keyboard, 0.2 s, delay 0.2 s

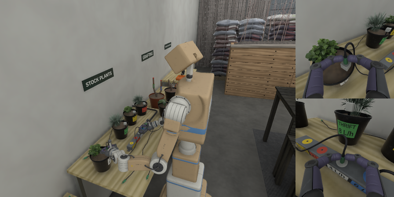R -135 925 1296, -94 33 -7, -10 -7 99, 7, tips 0 -16 131, 0 7 130. L -341 803 939, -55 34 76, 81 0 59, 7, tips 0 14 130, 0 -10 131. Base. Camera 983, -2 42 91, 100 5 0

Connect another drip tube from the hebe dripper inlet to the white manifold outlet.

R> f4 x7 thumb 0 4 -3 index 0 -4 -5 L> f3 s1 x7
